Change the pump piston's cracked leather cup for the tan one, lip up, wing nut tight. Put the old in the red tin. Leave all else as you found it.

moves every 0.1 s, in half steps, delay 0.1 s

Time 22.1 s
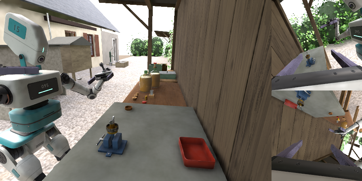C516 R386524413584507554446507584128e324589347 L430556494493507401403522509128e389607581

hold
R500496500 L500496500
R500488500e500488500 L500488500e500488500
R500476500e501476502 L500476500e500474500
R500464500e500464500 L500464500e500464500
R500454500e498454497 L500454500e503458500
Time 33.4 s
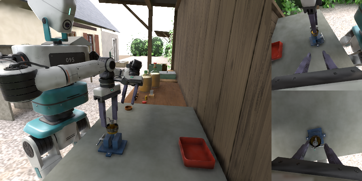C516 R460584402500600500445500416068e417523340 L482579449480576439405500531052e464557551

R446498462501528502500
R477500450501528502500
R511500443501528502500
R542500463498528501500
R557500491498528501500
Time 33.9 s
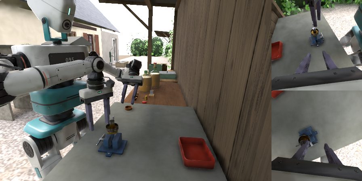C516 R456584391500600501427501432068e409523333 L481579449480576439405500531052e464557551

R546500531500528500500
R524498561499528498500
R490498571499528498500
R457500567502528499500
R438500537502526499500
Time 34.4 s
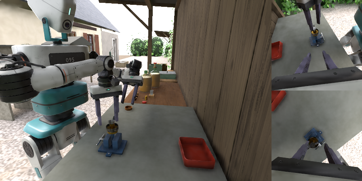C516 R461584402500600499411500455068e418523341 L482579449480576439405500531052e464557551

R437500498501526502500
R458500461501528502500
R485500442501528502500
R523500449501528502500
R551500471500528500500
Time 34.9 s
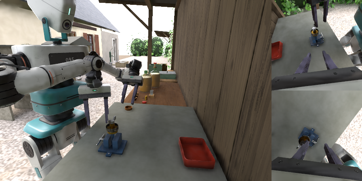C516 R452584397500600500402500479068e412524335 L481579449480576439405500531052e464557551

R557498511500528500500
R548498547499528498500
R521500571499528498500
R489500577499528498500
R457498553500526500500
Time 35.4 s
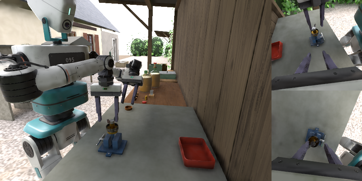C516 R462583406500600500400500507068e419523343 L482579448480577439405500531052e464557551

R442498519502526499500
R446500480503528500500
R466500448501528502500
R503500442500528503500
R536500454498528501500
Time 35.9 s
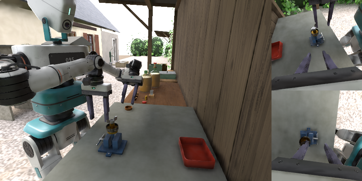C516 R451583404500600500405500532067e416524339 L482579449480576439405500531052e464557551

R559500493500528500500
R566500527500528500500
R548500557499528498500
R518498573499528498500
R481498563499526498500
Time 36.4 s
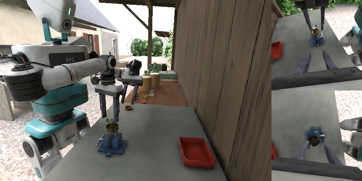C516 R464583411499600500420500559068e424524348 L482579448480577439405500531052e464557551

R454500535502526499500
R443500499503526500500
R447500464501528502500e466494456
R480500445498528501500e465496458
R518500446500528500500e476500473 Le502500499
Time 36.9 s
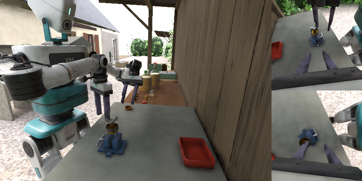C516 R454583409501600500437501578067e419523343 L481579449480576439405500531052e463557551

R552500470501528502500
R573500499498528501500
R569498534500528500500
R546500548499528498500
R510506497499528498500
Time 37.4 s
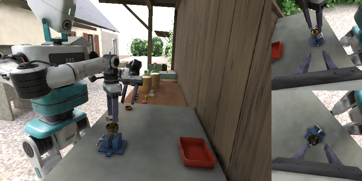C516 R468583410499600500459499591068e424523348 L482579449480577439405500531052e464558551

R481510442500524497500
R480508445502514499500
hold
R500500500
R500500500500500500460
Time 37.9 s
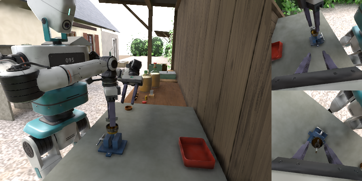C516 R466584403500600500472500596068e420524344 L482579449480576439405500531052e464558551

R499500498500500500460
R500500500500500500460
hold
R500500500500500500460
R500500500500500500460
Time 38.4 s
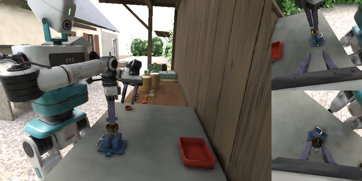C516 R466584403500600500473500596031e420524344 L482579449480576439405500531052e464558551

R500500500500500500472
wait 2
R500500497
hold
R500496497
R500494497
R500492497
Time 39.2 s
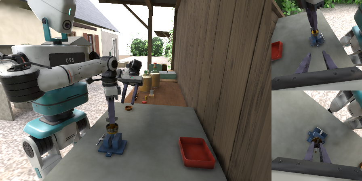C516 R466584403500600501472499596022e420524344 L482579449480576439405500531052e464558551

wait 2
R500492497499454498500
R500492497499408498500
R500492497499392498500
R500492497499390498500
R500492497499390498500
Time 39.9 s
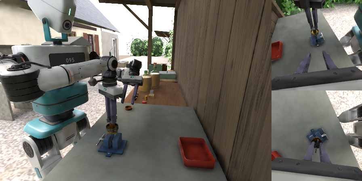C516 R466584403500600501426500568022e420524344 L482579449480576439405500531052e464558551

R500492497499390498500
R500492497499390498500
R499492498500396500500
R499498498498436501500
hold
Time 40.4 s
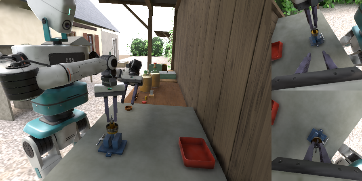C516 R466583403500600501404500471022e420522344 L482579449480576439405500531052e464558551

R499500498500498500500
hold
R499498498 L499496496
R499482498 L492482479502496499500
R499464496500500500500 L484466457502490499500
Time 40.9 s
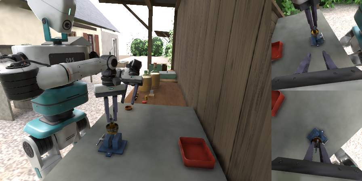C516 R466583403500600501407500463022e420522344 L482579448480576439405500531052e464558551

R497464475507500493500 L477450437503486500500
R491478450515500490500 L473444424504482499500
R489496429521500485500 L468456410504480499500
R486514419524500483500 L464476405504478499500
R479526422525500480500 L464504405503478500500e531520385
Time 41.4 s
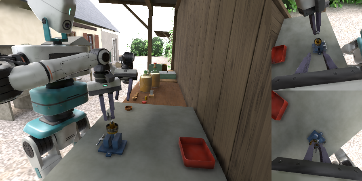C516 R465577393508599510408511463022e408522332 L475567430489579440402500518052e479559532

R471532428525500480500 L467530408503478500500e509530395
R459536436523500481500 L473546421502482499500
R449542446523500484500 L481554435502488499500
R440544457523502484500 L490562451500492500500
R436546465523502484500 L496562463500496500462
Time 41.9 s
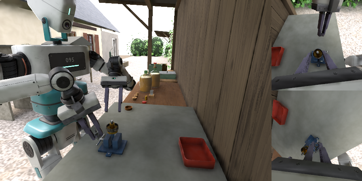C516 R453587373527590535413539470022e363532318 L466577405500581441400500500052e480567504

R435548470520500483500 L500550476
R439546473518500484500 L501536484498500501460
R450534479515500490500 L503518493
R467522484510500493500 L500506500500500500465
R484512492
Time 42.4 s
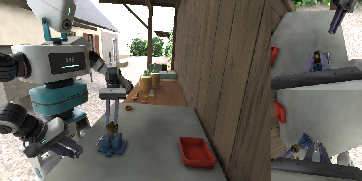C516 R438598366539578548419554478022e340529321 L466587400501581441400500499023e478570504

hold
hold
hold
hold
L500484500
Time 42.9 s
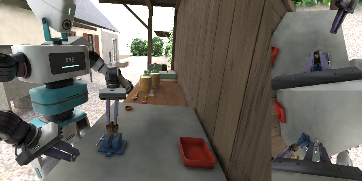C516 R436599365540577550420556479022e337528321 L466587400501581441400500499023e478570504

L500464500
L500438500
L502426503
L514444517500492500500
L527474535500484500500
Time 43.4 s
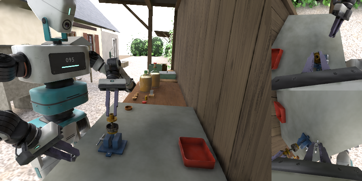C516 R436599365540577550420556479022e337528321 L467574401501581441400500498023e482565499

L539512551499476498500
L546544561500472500500e475526579
L544562562500474500500
L541570557500474500500
L538574549500476500500
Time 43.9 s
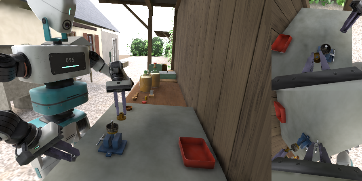C516 R436599365540577550420556479022e337528321 L479585418516581443404500472023e476569520

L534576547500480500500
L530576542500482500500
L524572534500484500500
L515566521502490499500
L506558508502496499500
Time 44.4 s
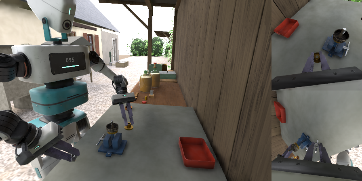C516 R436599365540577550420556479022e337528321 L486604427525581446409500458023e467571535

L501544502
L498528501500500500525
L498514501
hold
hold
